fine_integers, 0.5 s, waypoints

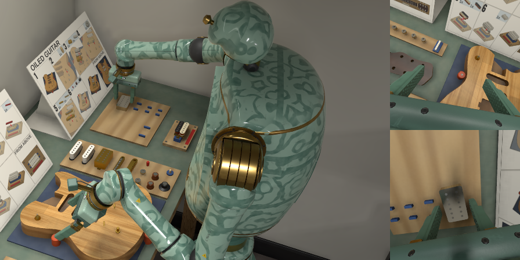R 436 -534 35, 0 0 -100, 99 -11 0, 52. L 446 181 156, 65 0 -76, 0 -100 -1, 110. Base. Camera 125 1158 1341, 1 -77 -64, -99 -11 11
43650,-53399,3520,23425,20889,-6,5176,44582,18088,15582,-29407,82,-10893,11000,0,0,0

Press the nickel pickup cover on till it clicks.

43531,-53447,1772,23477,20820,-32,5176,44572,18088,15583,-29406,82,-10895,11000,17,37,5
